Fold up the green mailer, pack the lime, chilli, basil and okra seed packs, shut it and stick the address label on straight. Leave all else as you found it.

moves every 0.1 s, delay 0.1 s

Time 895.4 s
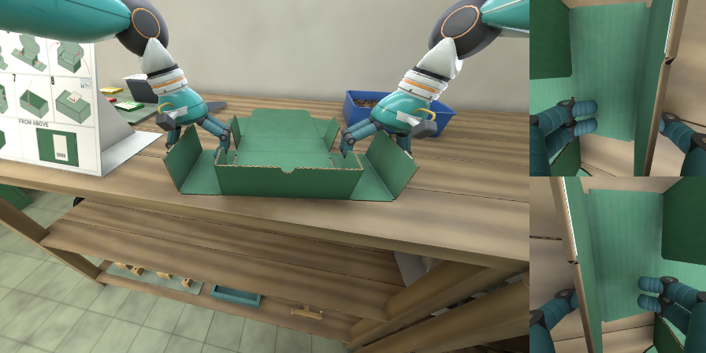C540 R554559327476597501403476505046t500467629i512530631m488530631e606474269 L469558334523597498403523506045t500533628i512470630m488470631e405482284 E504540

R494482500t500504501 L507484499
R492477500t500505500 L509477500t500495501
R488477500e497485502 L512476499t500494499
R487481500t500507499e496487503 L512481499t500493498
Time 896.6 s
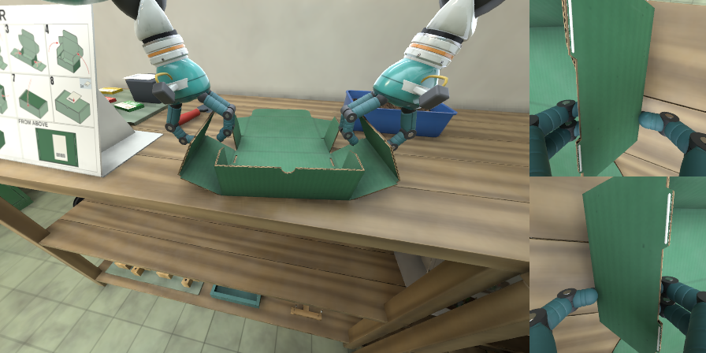C540 R551548327475597501403475505044t500469629i512530631m488530631e607467269 L473547334524597498403524506044t500532629i512470630m488470631e405477284 E504540

Lt500492499
hold
R492499500t500505500 L509499499
R485492500t500505501 L516492499
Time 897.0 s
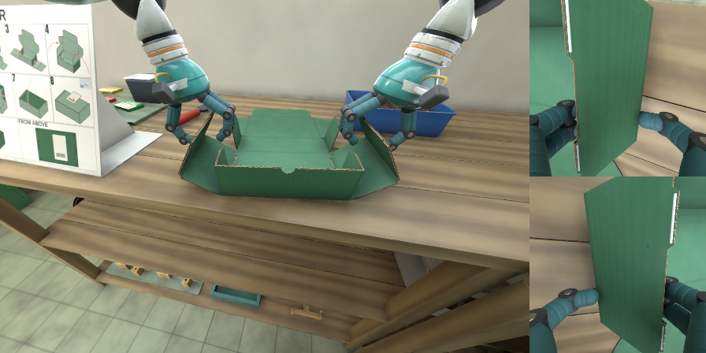C540 R551548327475597501403475505043t500470628i512530631m488530631e607467269 L472547334524597498403524506043t500531629i512470630m488470631e405477284 E504540

R479488501 L522488498
R476490501 L525490498t500493500
R480496500t500503502 L520496498t500495502
R488500500t500501503 L513501499t500498503
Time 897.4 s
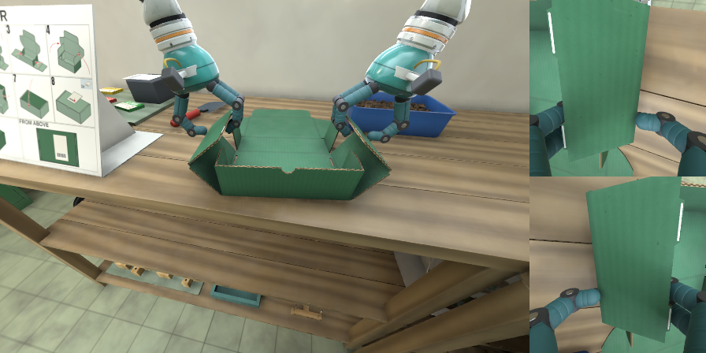C540 R546543328475597501403475505041t500472628i512530631m488530631e604465271 L477543334524597499403524506040t500528627i512470630m488470631e408475286 E504540

R499505500t500499503 L502506500t500501504
R513511499t500497504 L487512500t500503505m500501500e490502496
R523517499t500496504 L477518501t500505506
R525520498t500495504 L476520501t500507507
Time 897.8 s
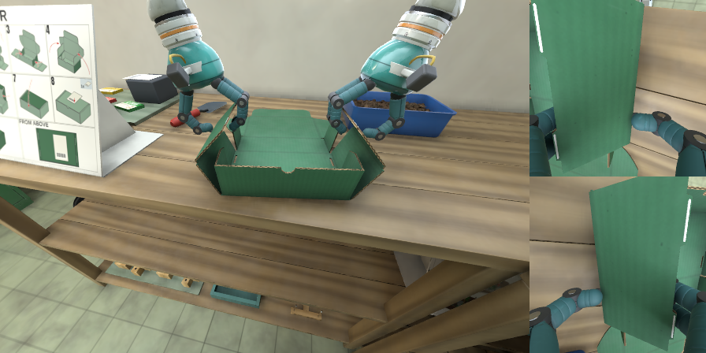C540 R544542328475597501403474504039t500475627i512530631m488530631e605466271 L480542334525597498403525506036t500523626i512470630m488470631e408474286 E504540

R517507499t500491507i500507506m500507506 L483513506t500504503i500507500m500507500
R504478499t500485514i500514515m500514515 L495497517t500500499i500501500m500501500
R491455498501499500500t500476515i500520515m500520515e501473499 L503483526502500501500t500495497i500503499m500503499
R483452496501498499500t500482509m500515509 L508481528504500505500t500494497i500502499m500502499
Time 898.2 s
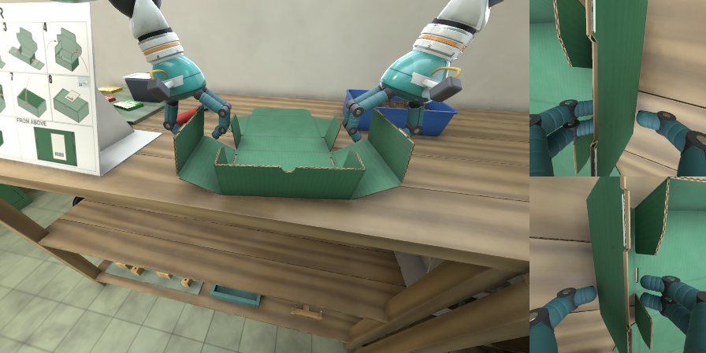C540 R552543327474596501404474504055t500464636i512536637m488536637e609465268 L471546337525597498403525506039t500529631i512473630m488474631e405476285 E504540

R474464494502495497500t500490503i500508503m500508503 L511485527506499509500t500496500i500505500m500505500
R462480493505491495500i500503501 L516488527509499511500t500498501
R451495491508487494500 L521492524510499512500t500498501i500504501m500504501
R449506490509485494500e470496518 L526499517509498513500i500504500m500504500
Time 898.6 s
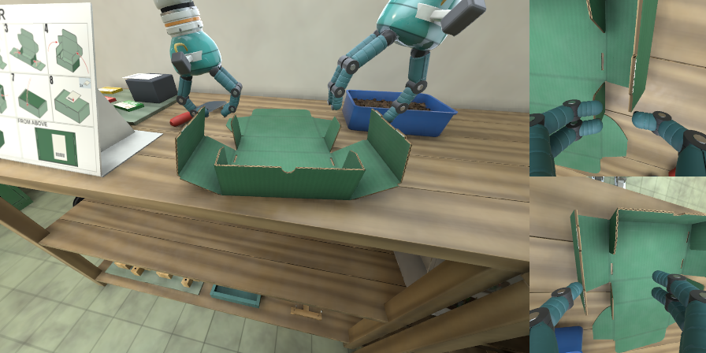C540 R541527325478597504403478496088t500446646i512551646m488551647e605456270 L476539349515599507401514507030t500524629i512476630m488477630e417471290 E504540

R454518491509485494500t500501500e469501517 L524503510507499510500t500497500i500504500
R464532492509485494500e472510515 L514503505505500505500t500497500
R476545493509486494500 Lt500496497i500504498m500505498
R485550494510486494500 Lt500499500i500501500m500501500
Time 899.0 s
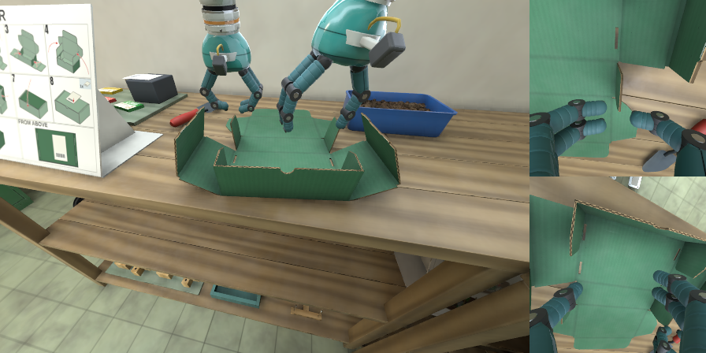C540 R522534321485598513405489472088t500447646i512552647m488552647e592457277 L484539355501599517400500506024t500522630i512480630m488480630e431470293 E504540

R492540496508488495500 Lt500498499i500503499m500503499
R497521498 Lt500500501i500499501m500499501
R500506500 Lt500500501m500499501
hold
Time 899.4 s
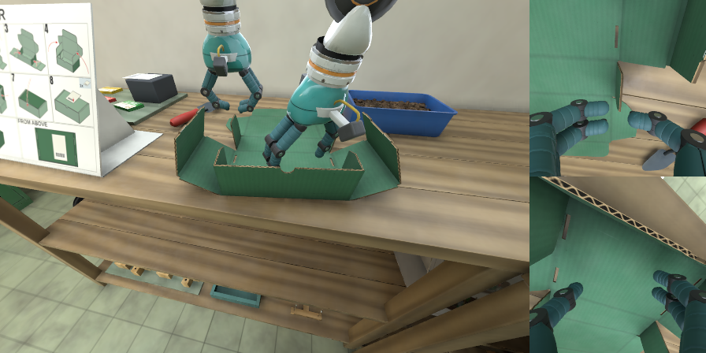C540 R517550320489597521410500456088t500447646i512552647m488552647e587465280 L484539355501598517400500506019t500520629i512483630m488483630e430470293 E504540

R500501499500500500500
hold
hold
R500509500 L499513499
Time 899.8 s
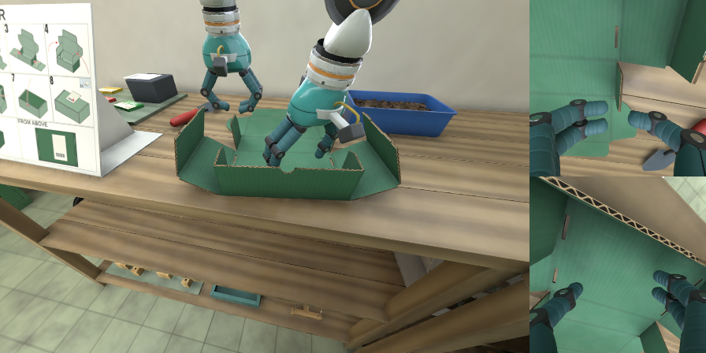C540 R518550320489597521410500456088t500447646i512552647m488552647e587465280 L484539355501598517400500506021t500520630i512481630m488482631e430470293 E504540

R500518501 L499525498499501500500
R500520500 L499527498
R500514500 L499519500e503507500
R501509500 L500510500
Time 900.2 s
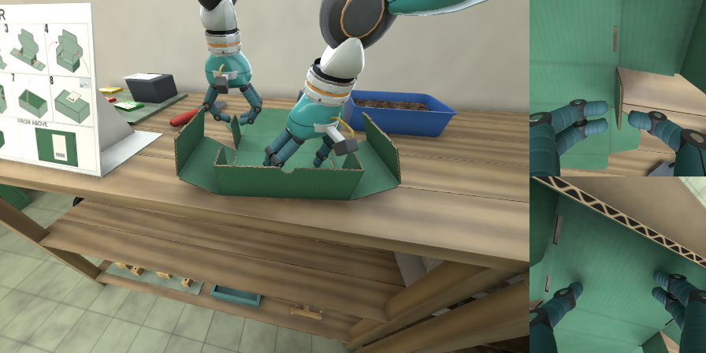C540 R517555320489597521410499456088t500447646i512552646m488552647e586469280 L484547354501599516400500507021t500520630i512481630m488482631e431474292 E504540

hold
L500501501
Lt500495500i500504500m500504500
Lm500505500
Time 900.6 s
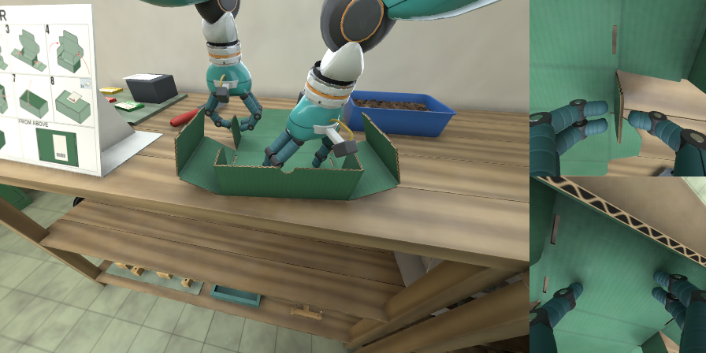C540 R517556320488597521410498456088t500447646i512552646m488552647e587469280 L484549354501599516400500507021t500520630i512481630m488482631e432475293 E504540

Lt500495500i500505500m500505500
Lt500496500i500505500m500505500
Li500505500m500505500
Ri500500502 Lt500497500i500505500m500505500
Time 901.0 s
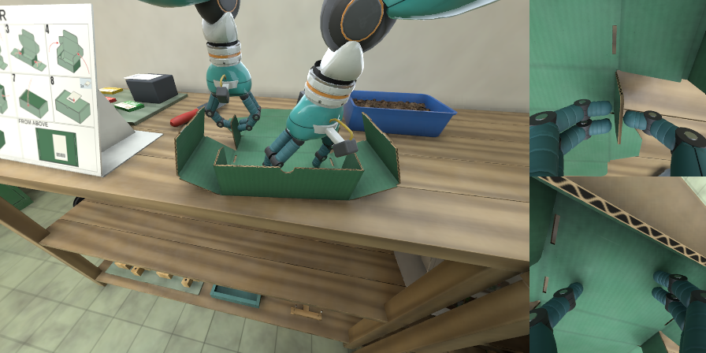C540 R517556320488597521410498456088t500447646i512552646m488552647e587469280 L484549354501599516400500507011t500515630i512486630m488487631e432475293 E504540

Lt500497500i500505500m500505500
Lt500496500i500505500m500505500
Rt500499500 Lt500496500i500505500m500505500
Lt500498500i500504500
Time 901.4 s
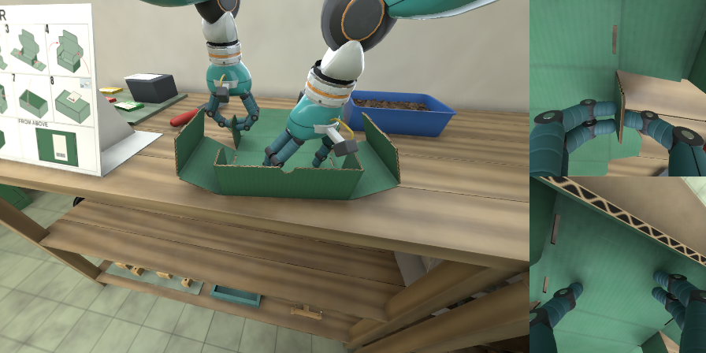C540 R517555320488597520410498455088t500447646i512552646m488552647e587469280 L484549354501599517400500507002t500511630i512492630m488492631e432475293 E504540

Ri500501501 Lt500495496i500504497m500504497
Lt500489491i500508494m500508493
Lt500485488i500511491m500512491
hold
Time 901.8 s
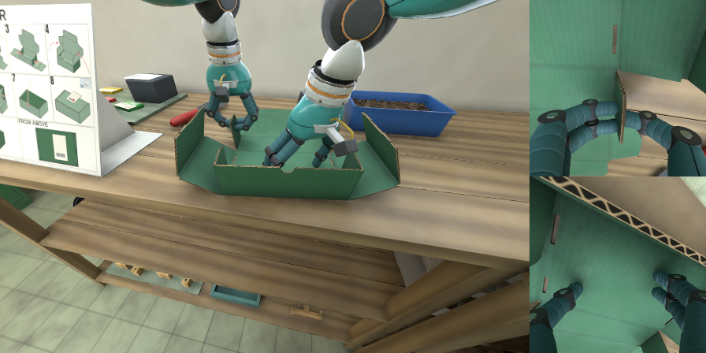C540 R517555320488597520410498455088t500447645i512552647m488552647e587469280 L484549354501599517400500507000t500510629i512493630m488494631e432475293 E504540

Lt500485490i500513492m500513492
Lt500486490
hold
R501509499
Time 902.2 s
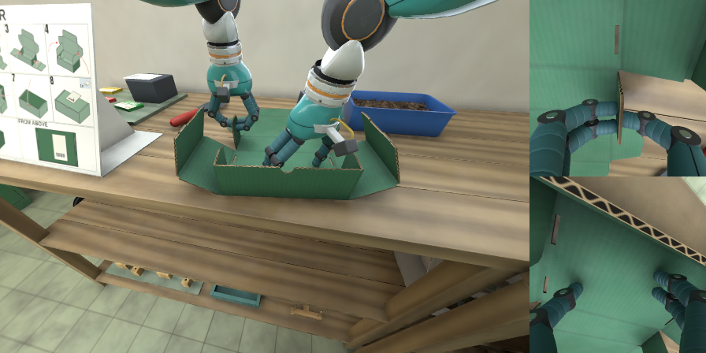C540 R517555320488597520411498455088t500447645i512552647m488552647e587469280 L484549354502599517400500507000t500508629i512493630m488494630e432475293 E504540

L499500501501500502500
L504499499501500508500
L510498496501500514500
L512498493501500518500
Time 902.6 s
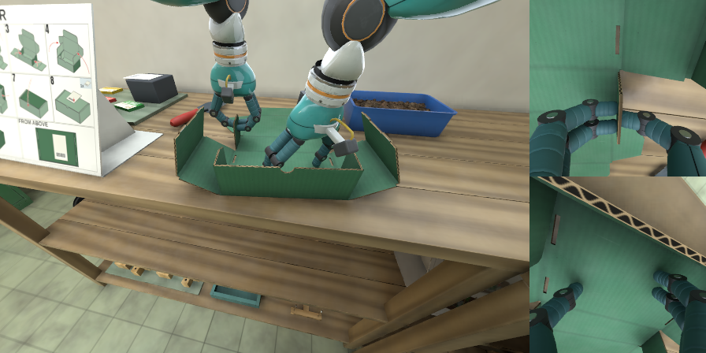C540 R517556320488597520411498455088t500447645i512552647m488552647e587469280 L485549353494598518400493507000t500508629i512493630m488494630e434474293 E504540

L512497490501500517500
L507496485500500510500
L503496480
L500498477499501501500i500514490
